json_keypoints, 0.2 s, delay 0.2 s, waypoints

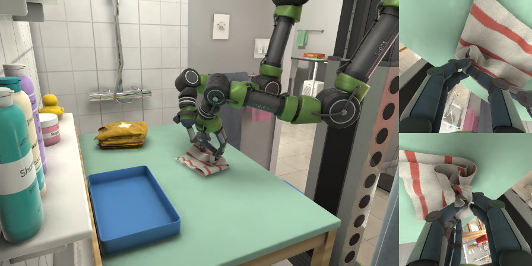R 466 -149 853, -39 23 -89, -80 -56 20, 0, tips 0 -6 145, 12 5 147, -12 4 147. L 453 -62 857, -38 1 -93, 56 -79 -24, 0, tips 0 9 144, 12 -3 146, -12 2 145. Base. Camera 890 697 1238, -41 -85 -34, -91 42 3
{"right": {"points": [512.2, -175.9, 960.4, 473.9, -143.2, 851.0, 457.9, -154.4, 855.0], "thumb": [0.0, -5.6, 145.3], "index": [11.5, 5.0, 146.6], "middle": [-11.5, 4.0, 147.0]}, "left": {"points": [498.2, -63.8, 968.1, 458.4, -70.3, 854.7, 447.1, -54.5, 859.5], "thumb": [0.0, 9.0, 144.3], "index": [11.5, -2.8, 145.6], "middle": [-11.5, 1.8, 145.1]}, "base": [0.0, 0.0, 0.000]}

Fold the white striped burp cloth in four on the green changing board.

{"right": {"points": [521.8, -174.2, 948.6, 477.5, -143.0, 841.0, 461.7, -154.2, 846.1], "thumb": [0.0, 25.8, 123.1], "index": [11.5, -19.9, 131.4], "middle": [-11.5, -22.1, 131.2]}, "left": {"points": [506.2, -62.2, 955.0, 460.1, -69.7, 844.0, 449.1, -53.8, 849.3], "thumb": [0.0, -20.3, 125.4], "index": [11.5, 19.9, 132.1], "middle": [-11.5, 22.7, 132.0]}, "base": [-0.9, 0.6, 0.000]}
